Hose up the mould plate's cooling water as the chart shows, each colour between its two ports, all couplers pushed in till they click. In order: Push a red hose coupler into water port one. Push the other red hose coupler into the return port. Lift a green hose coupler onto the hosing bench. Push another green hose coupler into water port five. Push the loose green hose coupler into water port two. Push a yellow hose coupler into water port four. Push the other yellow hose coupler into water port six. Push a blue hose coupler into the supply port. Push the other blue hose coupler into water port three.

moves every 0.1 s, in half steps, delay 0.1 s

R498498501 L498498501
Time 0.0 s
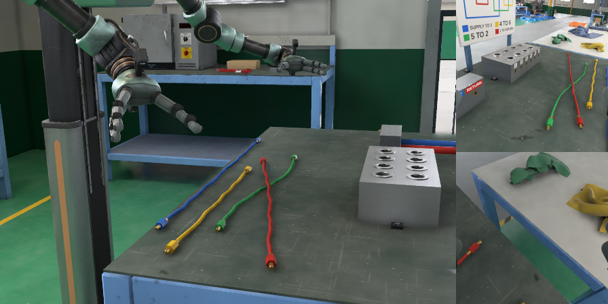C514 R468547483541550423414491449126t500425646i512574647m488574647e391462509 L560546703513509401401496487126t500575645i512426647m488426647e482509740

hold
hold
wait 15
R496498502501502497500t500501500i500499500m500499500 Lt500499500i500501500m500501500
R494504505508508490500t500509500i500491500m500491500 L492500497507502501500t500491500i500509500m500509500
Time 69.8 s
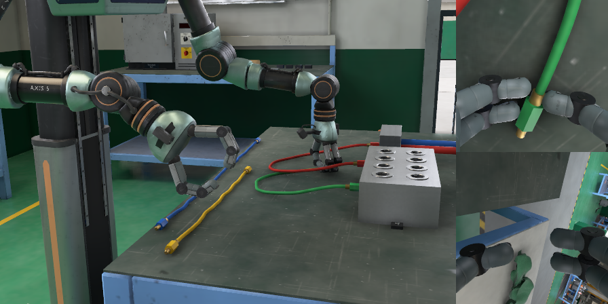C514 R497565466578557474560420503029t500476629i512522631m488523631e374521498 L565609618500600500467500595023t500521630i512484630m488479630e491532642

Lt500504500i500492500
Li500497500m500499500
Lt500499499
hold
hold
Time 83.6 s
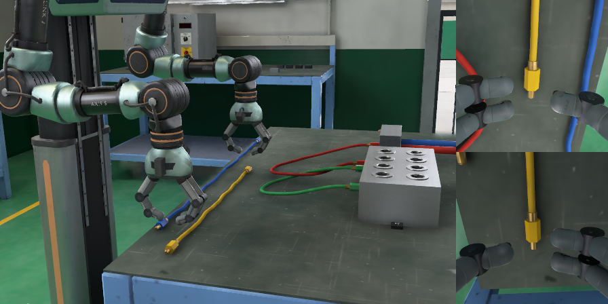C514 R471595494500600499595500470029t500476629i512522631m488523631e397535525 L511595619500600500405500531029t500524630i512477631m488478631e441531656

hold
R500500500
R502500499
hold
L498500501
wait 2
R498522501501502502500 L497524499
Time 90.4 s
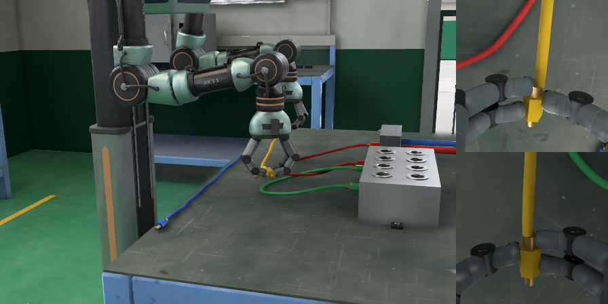C514 R525587539500600500594500534010t500484630i512510629m488511629e451537563 L546586656500600500408500540008t500516629i512495633m488487631e473536680

R560500498499432498500 L548498475500526500500t500490495m500507496
R559500497499432498500 L549498477499526498500m500508496
R563502496500432500500 L551498476499526498500
R562506497500434500500 L548498475500524500500
R565514496499436498500 L548498475500526500500
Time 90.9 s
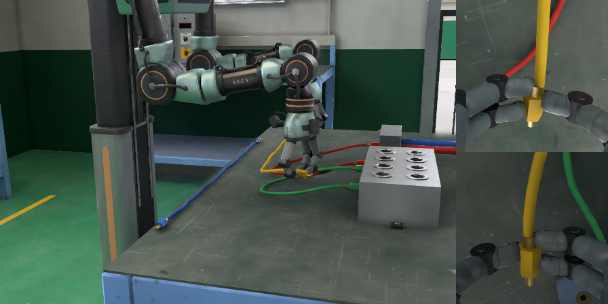C514 R541588538500600500559500581010t500484630i512510629m488511629e467536562 L560586650500600500420500560007t500515630i512495633m488487631e486537673

R570534491499442498500 L549498477500526500500
R564546489499456498500 L544498480499524498500
R545544490499476498500 L532498483499516498500
R521530493 L518498491500510500500
R505514497
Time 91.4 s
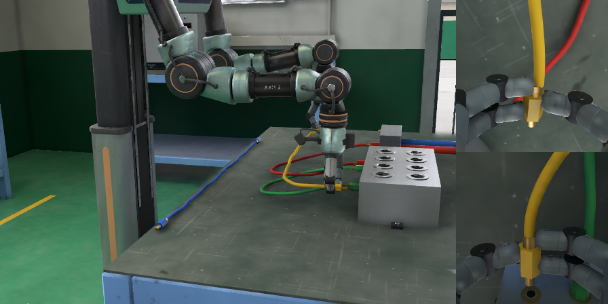C514 R556597536501600500524500597010t500484630i512510629m488511629e479532559 L570586645500600500433500574007t500515630i512495632m488487631e495537669

hold
L496496502499500498500
hold
hold
R510500497
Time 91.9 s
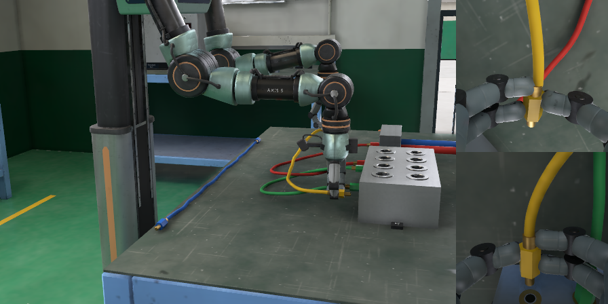C514 R557599536501600500524500597010t500484630i512510629m488511629e480532558 L571586645500600500434500575007t500515630i512495632m488487631e496537669

R520500494
R521498493499500498500
R515496494
R513498495
R514498497
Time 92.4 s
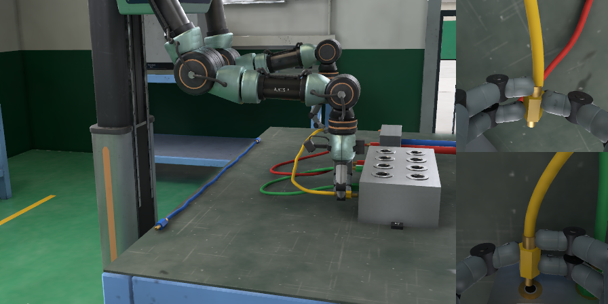C514 R561599535502600499524500597010t500484630i512510629m488511629e483530557 L571586645500600500434500575007t500515630i512495632m488487631e496537669

R514498497
R520498494
R523498493
R527498491
R533498490
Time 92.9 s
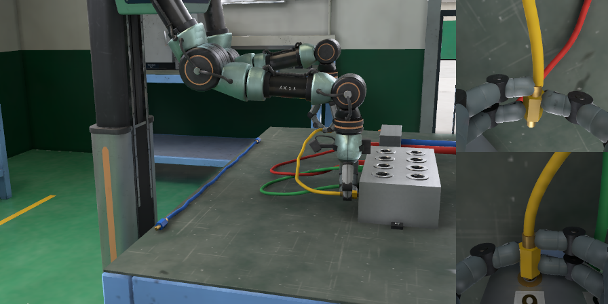C514 R564599534501600500524500597009t500484630i512509629m488511629e488527555 L571586645500600500434500575007t500515630i512495632m488487631e496537669

R538498487
R538498487 L504502498
R532498488
L507502496501500502500
L507502496
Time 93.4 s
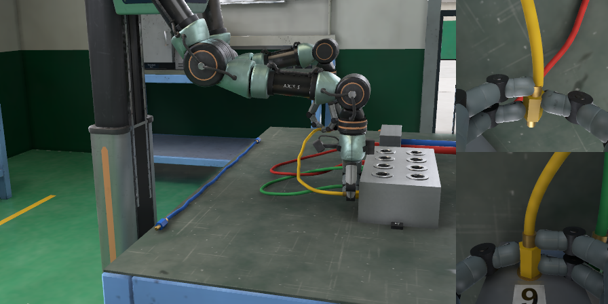C514 R565599534501600500524499597009t500484630i512510629m488511629e490526554 L570586645501600500434501575007t500515630i512495632m488488631e496537669

R520498492
R512498496
R502498499
R496498502
R495498503
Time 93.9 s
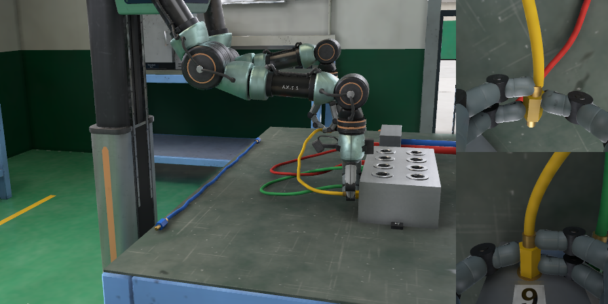C514 R565599534502600500524500597009t500484630i512509629m488511629e488527555 L571586645500600500434500575007t500515630i512495632m488488631e496537669

hold
hold
R496500502
Rm500490496
R498500501t500510494i500495498m500494498
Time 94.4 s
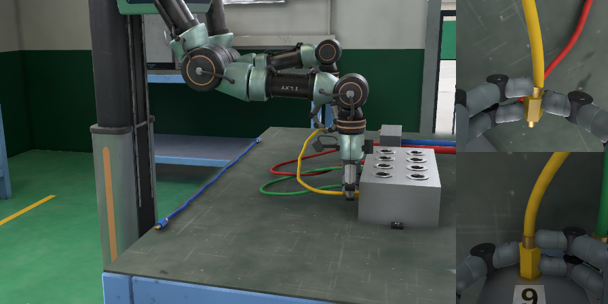C514 R565599534502600500524500597009t500484630i512509629m488511629e487528555 L571586645500600500434500575007t500515630i512495633m488487631e496537669

R500498500t500502498i500504500m500503500
Rt500496499i500510501m500508501
R500496500t500495499i500511501m500509501
R496488502t500495499i500509501m500510501
R492474506t500497500i500504501m500509502
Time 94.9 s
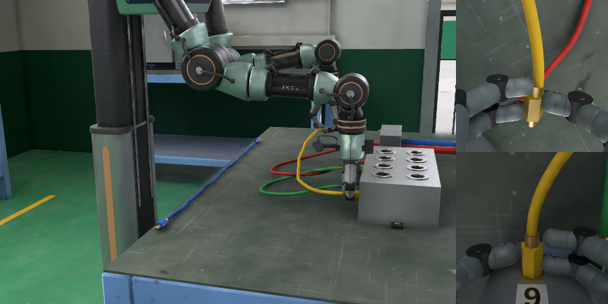C514 R565599533502600499524500597020t500480629i512518630m488515629e488528555 L571586645500600500434500575007t500515630i512495633m488487631e496537669

R479440507498504496500t500499500i500501500m500508501
R468408503498512492500t500498500i500501500
R459410490499528480500i500502500m500501500
R456434476498544470500m500499500
R456458467501552463500i500501500
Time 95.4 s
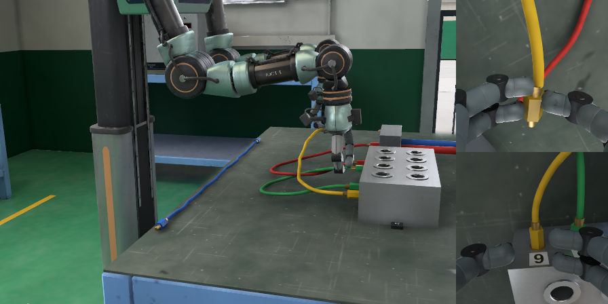C514 R559582533512599498537498593029t500477629i512522631m488524631e478532558 L571586645500600500434500575007t500515630i512495633m488488631e496537669

R461468464504552460500
R463474463508552460500
R465476466510550459500
R465476466514548457500
R465476466516546456500
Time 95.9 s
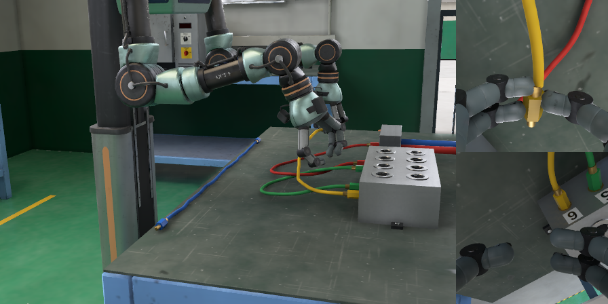C514 R549574522547588490572469562029t500477629i512522631m488523631e446536549 L571586645500600500434500575007t500515630i512495633m488488631e496537669

R465476466520544456500
R465478466524542454500
R465478466527542452500
R465478466528538454500
R470478473525530460500
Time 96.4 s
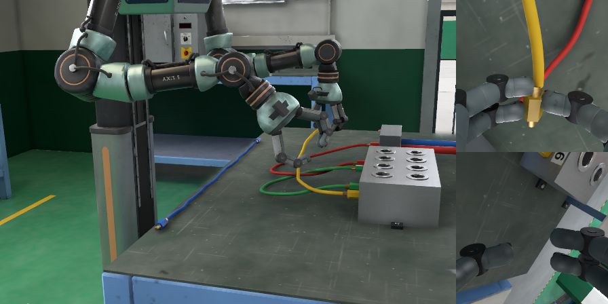C514 R541567513573567485568431524029t500477629i512522631m488523631e420526533 L571586645500600500434500575007t500515630i512495633m488488631e496537669

R478484480520522469500
R488490490512512480500
hold
hold
hold
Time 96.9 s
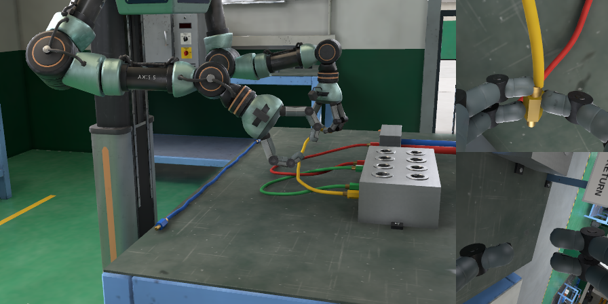C514 R539565510580557483559420510029t500477629i512522631m488523631e413521528 L571586645500600500434500575007t500515630i512495633m488488631e496537669

hold
hold
hold
R496498502
hold
hold
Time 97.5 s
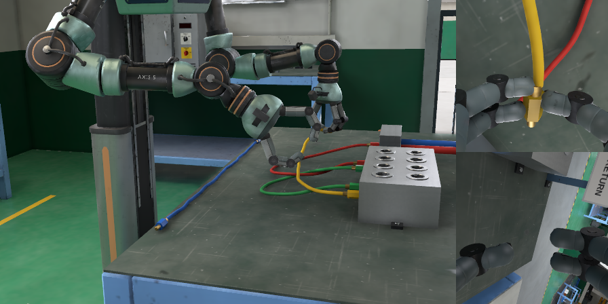C514 R538565510580557483559420510029t500477629i512522631m488523631e413521528 L571586645500600500434500575007t500515630i512495633m488488631e496537669

hold
B499497497
B497488488
B492474474
B488460461
B484449449
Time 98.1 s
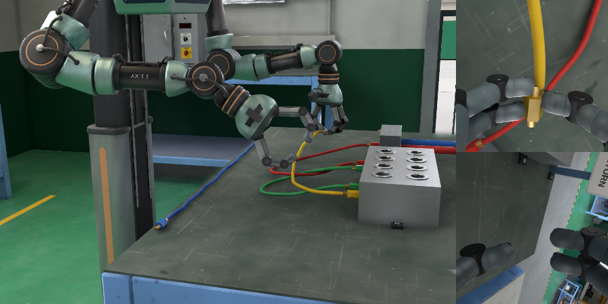C514 R530565502579557479560420508029t500477629i512522631m488523631e401521523 L569587635499600499438500578007t500515630i512495632m488488631e493537658

R488500488502500499500 B482442443
B480440441
B481442443
B483450448
B487461459
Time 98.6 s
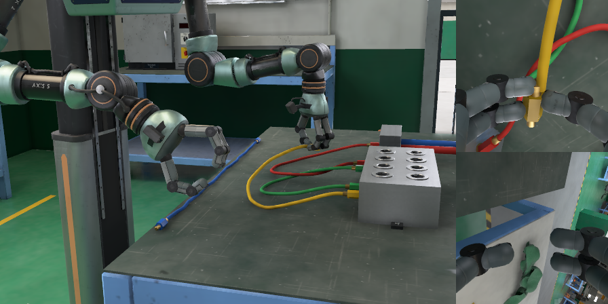C514 R483565462574557464560420495029t500477629i512522631m488523631e363521511 L548586584500600501455500589007t500515630i512495632m488487631e480537625

R505496509 B492474472
L507502507 B497487487
hold
hold
hold
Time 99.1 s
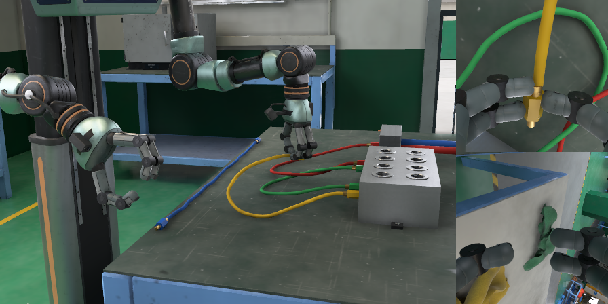C514 R466565453571557459559420491029t500477629i512522631m488523631e354521510 L540586570500600500461500592007t500515630i512495632m488487631e477537617

hold
hold
hold
hold
hold
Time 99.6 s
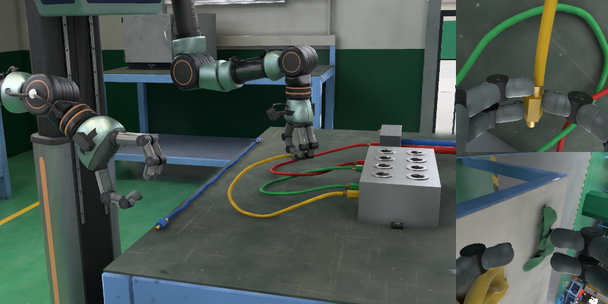C514 R467565453571557459559420491029t500477629i512522631m488523631e354521509 L540586570500600500461500592007t500515630i512495632m488487631e477537617

hold
hold
L510498496499514496500
L523500488499530493500
L538500481498544490500
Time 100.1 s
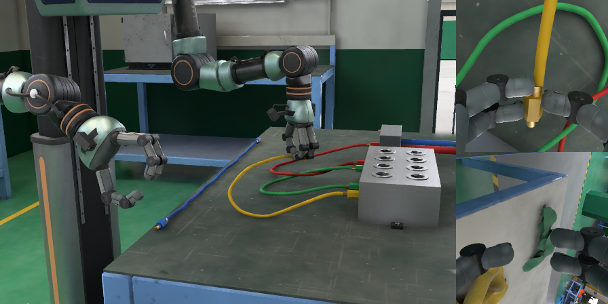C514 R467565453571557459559420491029t500477629i512522631m488523631e354521509 L542586570502600500467501594007t500515630i512495632m488487631e478536616

L548502477498552487500
L555506475498556484500
L555512475500556486500t500488494i500512493m500509496
L558530475501548487500t500487493i500513492m500510495
L559546477501538490500t500486492i500514491m500511494
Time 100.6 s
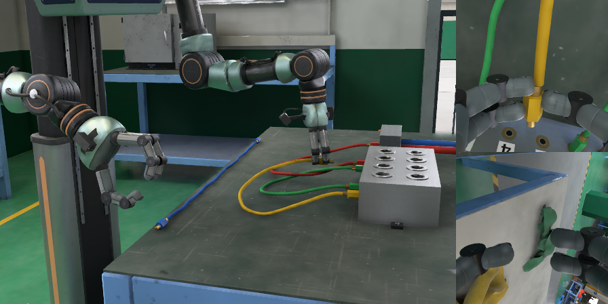C514 R467565453571557459559420491029t500477629i512522631m488523631e354521509 L554588564511599497509502600007t500515630i512495632m488487631e484535613

L547548484501520493500
L528534491499506496500
L511518497
L501504501499500499500
Lt500489494i500511493m500509495
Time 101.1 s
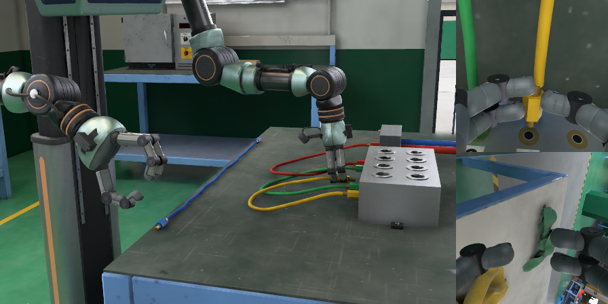C514 R467565453571557459559420491029t500477629i512522631m488523631e354521509 L565598560515599495526501597006t500515630i512496632m488487631e491533610

hold
L500498500
L508498497
L518498493
L520498494
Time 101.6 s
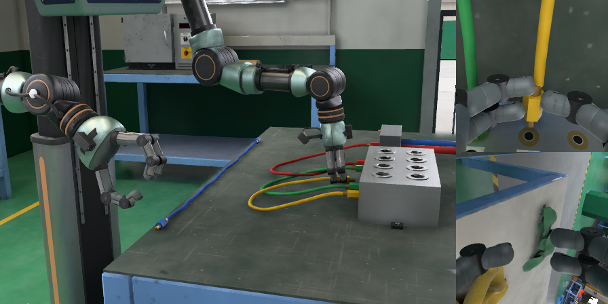C514 R467565453571557459559420491029t500477629i512522631m488523631e354521509 L565598560515599495526501597006t500515630i512496633m488487631e493532609

L516498496
L513498498
L513496498
L514496497
L516498496
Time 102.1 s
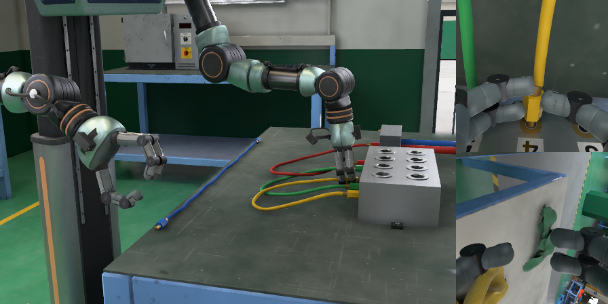C514 R467565453571557459559420491029t500477629i512522631m488523631e354521509 L570598559515599495526501597006t500515630i512496633m488487631e497530607

L521498493t500488493i500512492m500510495
L527496493t500486492i500513491m500511494
L531496491i500514491
L537496488
L537496488
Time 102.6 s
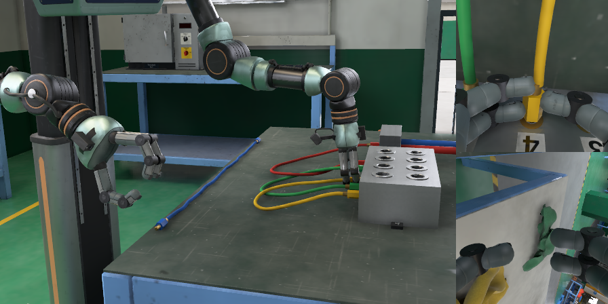C514 R467565453571557459559420491029t500477629i512522631m488523631e354521509 L571598558514599496526501597006t500515629i512496633m488488631e500528605

L531496491
hold
hold
L520496494
L510496498
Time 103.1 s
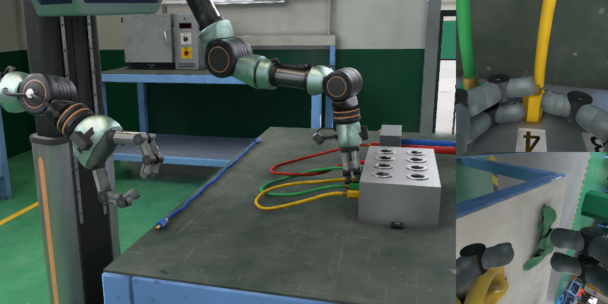C514 R466565453571557459559420491029t500477629i512522631m488523631e354521509 L572598558514599495526501597006t500515629i512496632m488487631e501528605

L500498500
L493498501
L492498503
hold
hold
